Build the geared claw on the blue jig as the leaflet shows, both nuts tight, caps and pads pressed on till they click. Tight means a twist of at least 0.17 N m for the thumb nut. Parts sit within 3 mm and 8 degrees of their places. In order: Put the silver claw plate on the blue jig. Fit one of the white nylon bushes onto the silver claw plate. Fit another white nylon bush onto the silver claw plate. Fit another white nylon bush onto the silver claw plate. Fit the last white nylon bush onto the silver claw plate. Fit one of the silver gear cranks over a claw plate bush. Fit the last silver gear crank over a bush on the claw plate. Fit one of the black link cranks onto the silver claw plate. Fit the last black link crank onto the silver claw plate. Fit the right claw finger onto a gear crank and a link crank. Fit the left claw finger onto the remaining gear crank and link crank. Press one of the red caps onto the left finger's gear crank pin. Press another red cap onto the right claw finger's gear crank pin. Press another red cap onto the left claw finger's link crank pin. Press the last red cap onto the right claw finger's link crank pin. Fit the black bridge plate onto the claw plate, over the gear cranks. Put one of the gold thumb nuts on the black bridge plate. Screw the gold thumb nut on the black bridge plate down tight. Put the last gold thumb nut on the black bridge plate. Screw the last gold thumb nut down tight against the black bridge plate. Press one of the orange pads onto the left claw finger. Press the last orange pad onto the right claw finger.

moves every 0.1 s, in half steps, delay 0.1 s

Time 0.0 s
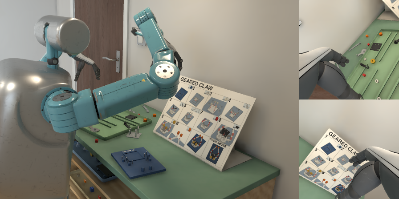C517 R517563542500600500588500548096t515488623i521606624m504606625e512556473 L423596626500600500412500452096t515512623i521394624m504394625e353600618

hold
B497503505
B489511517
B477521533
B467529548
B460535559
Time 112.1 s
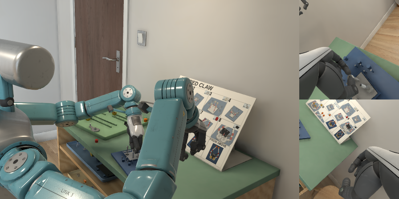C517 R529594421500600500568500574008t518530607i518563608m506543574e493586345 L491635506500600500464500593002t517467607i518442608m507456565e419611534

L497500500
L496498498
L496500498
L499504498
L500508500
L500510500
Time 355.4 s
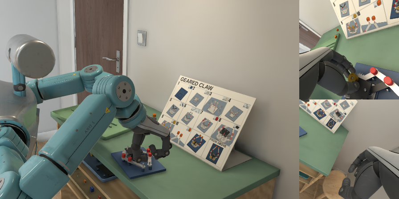C517 R504594414500600500590500544008t518530607i518563608m506543574e444586357 L493632516500600501488501401019t516471624i524436625m506437626e446576547

L500502500500524500500t501487496i499509498m500506497
L500502500500544500500i499507498m500505497e490478527
L500500500498564499500t501487496i499507498m500506498e482462540
L500500500498582499500t500487496
L500500500500596500500t501485495i498508497m499507497
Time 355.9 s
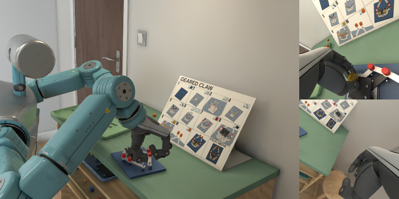C517 R504594414500600500590500544008t518530607i518563608m506543574e444587357 L493632516500600501458501409016t516469624i524438625m507438625e443571553

L500500500500602500500t501483494i498509497m499508496
L500500500499602502500t501482494i498510497m499509496
L500500500499600502500m500508497
L500500500500602500500
L500500500500602500500e462528571
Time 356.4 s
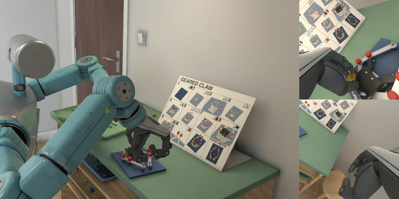C517 R504594414500600500590500544008t518530607i518563608m506543574e444587357 L493632516500600500403500476015t515468624i524438625m505438624e435572575

L500500500500600500500
L500500500500596500500
L500500500500592500500
L500500500500590500500e501538510
L500500500500590500500e513536494
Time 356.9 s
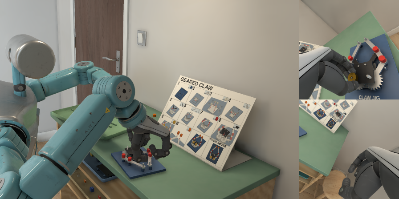C517 R504594414500600500590500544008t518530607i518563608m506543574e444587357 L493632516500600500419500559015t515468624i524438625m506438625e428580588

L500500500500594500500
L501500498500598500500
L500502500500602500500e548534438
L500500500500604500500
L500500500500604500500
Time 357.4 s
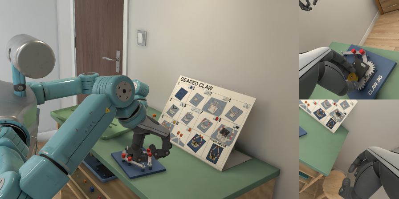C517 R504594414500600500590500544008t518530607i518563608m506543574e444586357 L493632516500600499492501600015t515469624i524438625m506438625e436591581

L501502498502604501500
L499500497503578499500
L497500498503538499500
hold
hold
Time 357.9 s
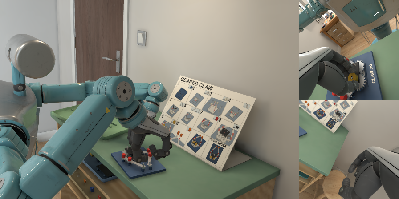C517 R504594414500600500590500544008t518530607i518563608m506543574e444586357 L493632516499600498559502580015t515469624i524439625m506439625e446592559

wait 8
Lt502484495i498508497m500506498
L500500500t501493498i499503499m500502499
Lt500501500i500499500m500499500
Lt500501500i500499500
Lt500501500i500498500m500498500
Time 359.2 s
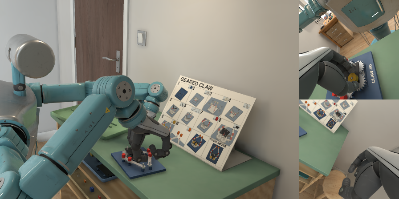C517 R504594414500600500590500544008t518530607i518563608m506543574e444586357 L493632516499600498560502580017t515470624i524438625m506438625e446592558

Lt500501500i500498500m500498500
Lt500504500i500495500m500495500
Lt500505500i500494500m500495500
Lt500503500i500496500
Lm501498500
